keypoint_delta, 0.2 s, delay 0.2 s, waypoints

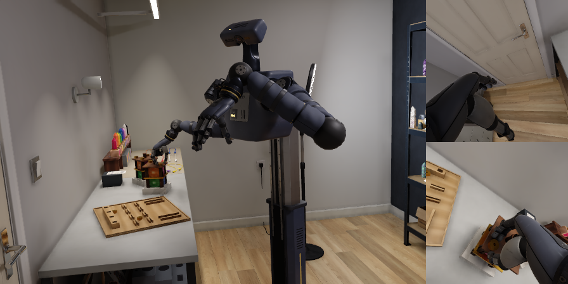R -320 443 2184, 0 100 1, -100 0 3, 29, tips 15 25 124, 24 69 126, 7 69 126, -10 40 65, -22 40 58. L -13 189 1163, 0 100 0, 84 0 54, 96, tips 15 12 123, 21 -106 124, 4 -106 125, -13 -107 122, -28 -104 102. Base. Camera 625, -1 16 99, 100 6 0

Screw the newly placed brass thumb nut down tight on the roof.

R499504504486501523510499469t500501500i500500500m500500500r500501501l500499501 L499501499500500500500500500 B500500500
